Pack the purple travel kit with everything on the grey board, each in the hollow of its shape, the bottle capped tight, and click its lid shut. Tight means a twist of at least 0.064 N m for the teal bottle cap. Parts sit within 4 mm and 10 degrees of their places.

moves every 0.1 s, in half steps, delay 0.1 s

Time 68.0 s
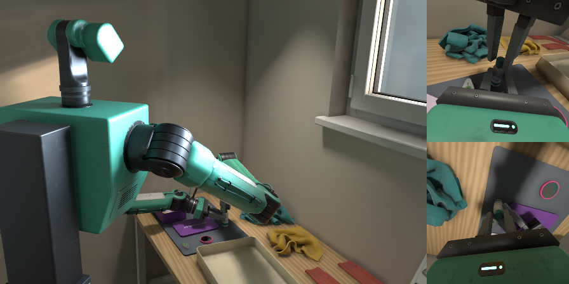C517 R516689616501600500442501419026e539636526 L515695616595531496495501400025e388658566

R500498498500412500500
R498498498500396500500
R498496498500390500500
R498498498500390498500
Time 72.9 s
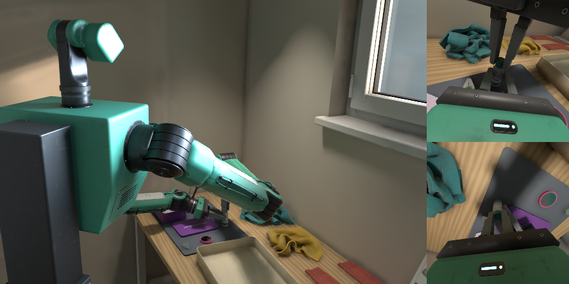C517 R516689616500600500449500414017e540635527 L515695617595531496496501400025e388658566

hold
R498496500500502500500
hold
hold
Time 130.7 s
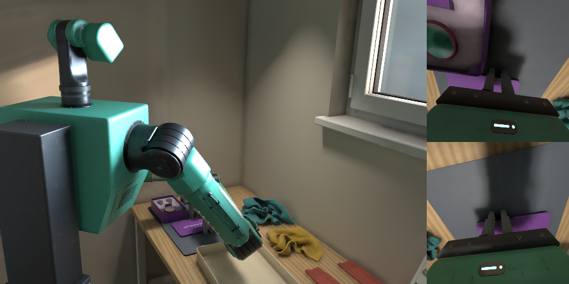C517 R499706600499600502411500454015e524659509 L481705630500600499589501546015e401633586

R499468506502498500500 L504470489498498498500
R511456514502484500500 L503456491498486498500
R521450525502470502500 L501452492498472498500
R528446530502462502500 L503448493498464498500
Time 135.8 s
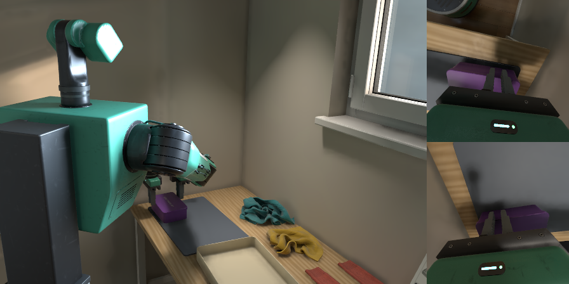C517 R465694656499600498548499413015e488624567 L434693641501600501452499588015e362655581

R488506492
R489500494496498503500 L508496501500500498500
hold
L506496501
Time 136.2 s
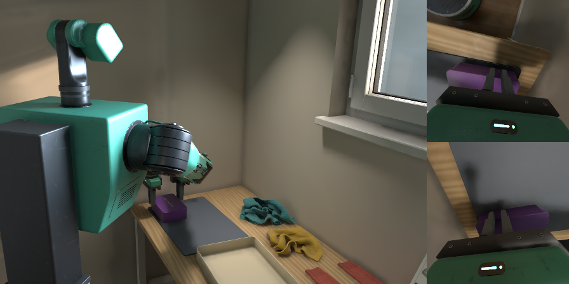C517 R465695656498600496548497412015e485622569 L433694641500600498452502588015e363654581

hold
hold
hold
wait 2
R497498494503500506500 L501494496506500497500
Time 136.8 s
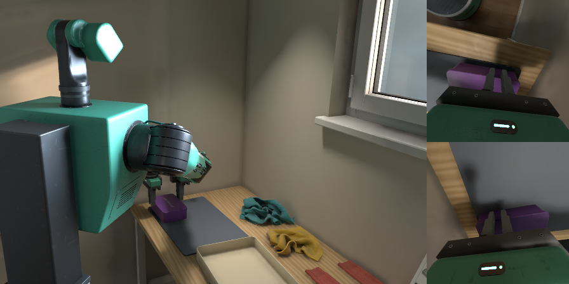C517 R465695656498600495548497412015e484622569 L433694641500600498452502588015e363654582

R503494495505502505500 L497492492508500497500
R507482491 L496480490
R504470487 L503470491
R499476474500500502500 L518476489502502500500
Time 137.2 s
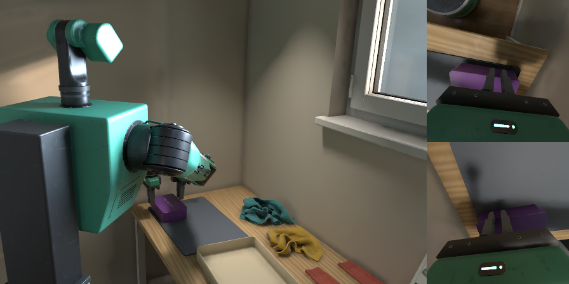C517 R466693656496600498547500412015e488624567 L433691640502600502452500588015e361655581

R497490460 L531492482
R497502460 L533500480500500500500
R497502470e513524481 L527500483e529504491
R497506480 L515506491e523504490
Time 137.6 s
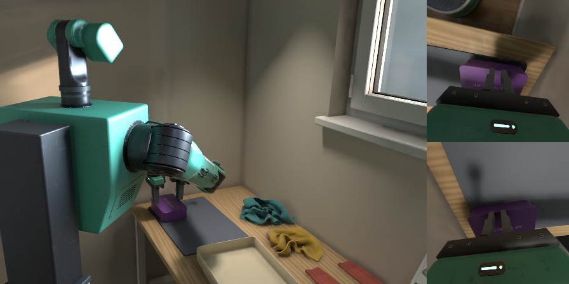C517 R465691649496600498547500412015e496628563 L439690637502600502452499588015e364655581

R498512490 L505512495
R499514496 L500514498
R500514498 L500514498
R500516498 L500512500
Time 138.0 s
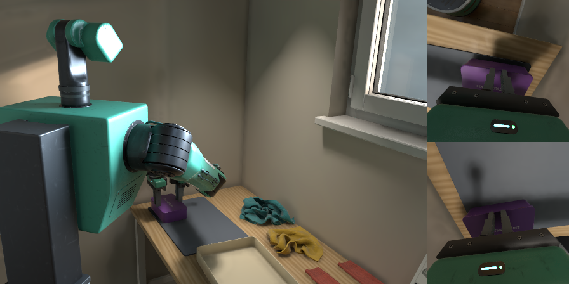C517 R465693648496600498547500412015e497631561 L440692636502600502452499588015e367656579

R500520498 L500514500
L500516500
hold
hold
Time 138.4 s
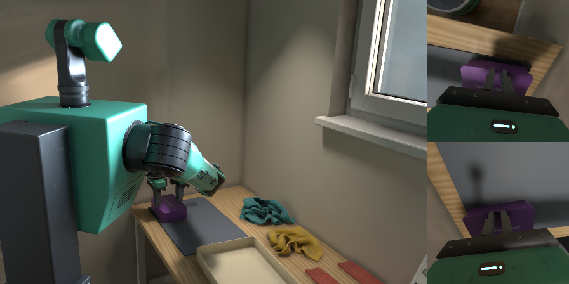C517 R465693648496600498548500412015e496631561 L440693636502600502452499588015e367655579

R500504498 L500496500
R501488496500500502500 L498478498500502500500
R511460494507500503500 L490452488503514495500
R524430488513500506500 L481432473508528490500
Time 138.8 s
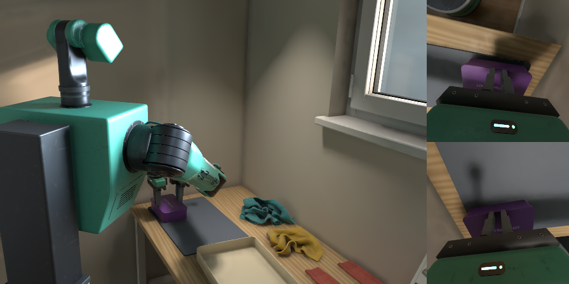C517 R465692648496600498548500412015e497631561 L440690636502600502454499589015e367655579

R543420480522500512500 L472432458514544485500
R559428476527500516511 L467442451517556483512
R561442477527500516500 L467454453518556485500
R552450483523500514540 L470458458518552487540
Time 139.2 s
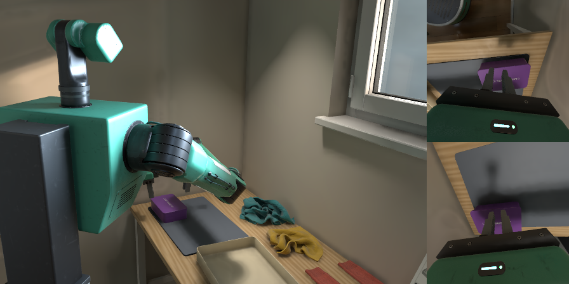C517 R475677644488598515547519414024e514633552 L434677628515598510485493599027e354657578

R532468488516500509540 L479472471512538490540
R521478494511500506523 L486482480507524495522
R510490496 L492492489504510497500
hold
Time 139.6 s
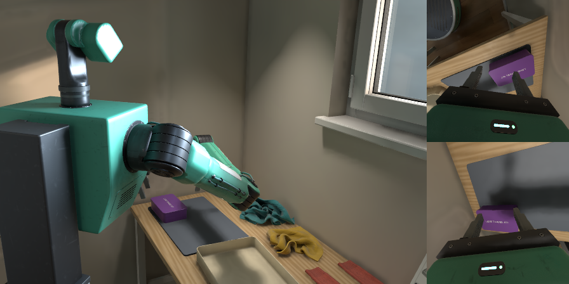C517 R481671642481595526545532417070e525635543 L430672622523596513508484598070e342658577

L500498498500500500500
hold
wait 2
L502500498
L502500500
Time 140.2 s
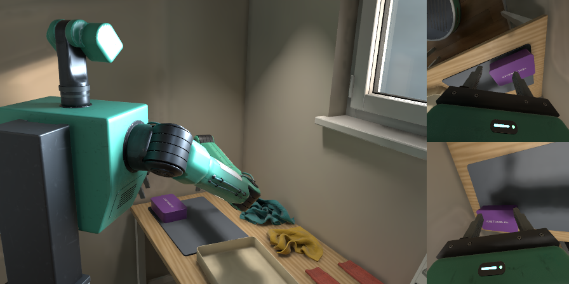C517 R482671642481595525545531416070e525635543 L430672622523596514508484598070e342658577

R499500496
hold
hold
hold
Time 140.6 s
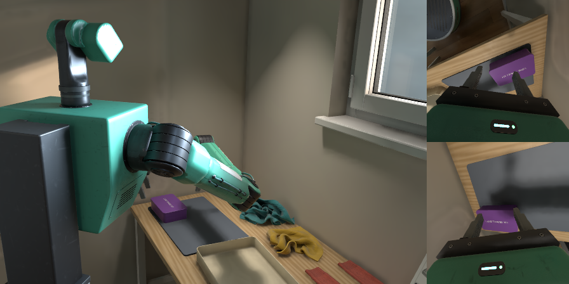C517 R482671642481595525545531416070e525635543 L431672623523596514508484598070e342658577

hold
hold
hold
hold
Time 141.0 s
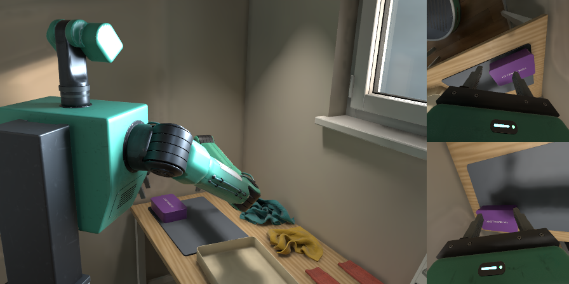C517 R482671642481595525545531416070e525635543 L431672623523596514508484598070e342658577

hold
hold
hold
hold
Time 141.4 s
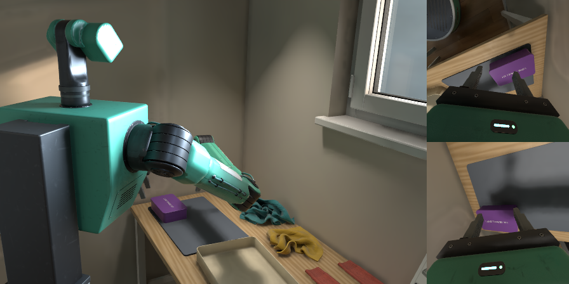C517 R482671642481595525545531416070e525635543 L431672623523596514508484598070e342658577

done
